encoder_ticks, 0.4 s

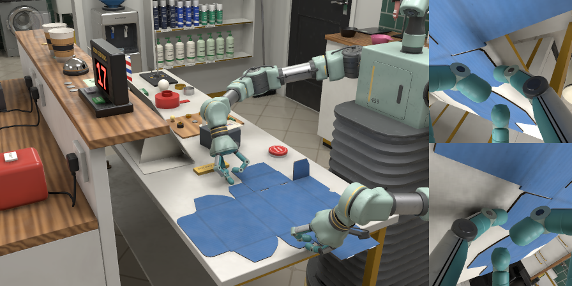R joints 74 36 -83 70 -93 77 91, 600 -150 792, 3 56 -83, -4 83 56, 9, tips 0 0 146, 16 9 108, -16 10 108. L joints 60 41 -52 68 -117 99 78, 591 242 794, 5 -55 -83, 1 83 -55, 10, tips 0 0 147, 17 -9 108, -17 -10 108. Torso joints 282. Base. Camera 1259 971 1531, -43 -80 -42, -88 47 0
2894,2462,1107,2843,992,2920,3088,9,0,0,146,16,9,108,-16,10,108,2729,2510,1455,2826,720,3172,2936,10,0,0,147,17,-9,108,-17,-10,108,282,0,0,2048

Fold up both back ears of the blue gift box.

2893,2451,1107,2847,986,2912,3106,9,0,0,146,16,10,109,-16,10,108,2726,2502,1455,2830,716,3167,2948,10,0,1,146,16,-10,109,-16,-10,108,282,0,0,2048
